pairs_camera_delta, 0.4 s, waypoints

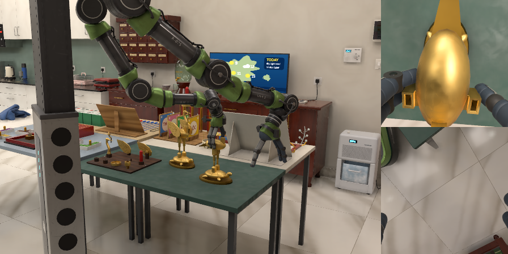R 304 132 1485, -1 98 21, 88 -9 46, 126, tips 0 -75 146, 12 74 147, -12 74 147. L 130 83 1863, -3 98 18, 56 -14 82, 65, tips 0 42 145, 12 -34 146, -12 -46 146. Base. Camera 1377, 1 -98 -21

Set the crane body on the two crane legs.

R: position x=+0 y=+0 z=+0 rotation rx=+0.0 ry=+0.0 rz=-0.1 | L: position x=+0 y=+1 z=+0 grip=+6 thumb thumb_x=+0 thumb_y=+4 thumb_z=+0 index index_x=+0 index_y=-4 index_z=+0 middle middle_x=+0 middle_y=-4 middle_z=+0 | base forward=+0 left=+0 turn_left=+0.0
